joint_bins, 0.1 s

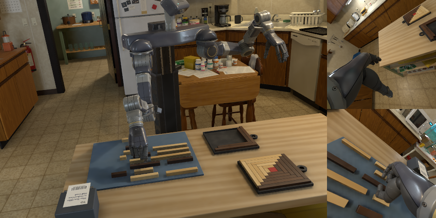R joints 24 45 6 73 5 -82 -10, 601 -429 45, 1 4 -100, 95 -30 0, 11, tips 17 29 107, 17 65 108, 6 43 74, -10 40 66, -22 39 59. L joints 90 86 -46 101 88 -97 8, 393 432 284, 0 0 -100, -100 0 0, 96, tips 15 12 123, 21 -106 124, 4 -106 125, -13 -107 122, -28 -104 102. Torso joints 551. Base. Camera 1614 -761 696, -85 36 -38, 42 90 -8

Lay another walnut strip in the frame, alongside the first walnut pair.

128 128 128 128 128 128 128 28 128 128 128 128 128 128 128 128 128 128 128 128 128 128 128 128 128 128 128 128 128 128 255 128 128 128 128 128 128 128 128 128 128 128 128 128 128 128 128 128 128 128
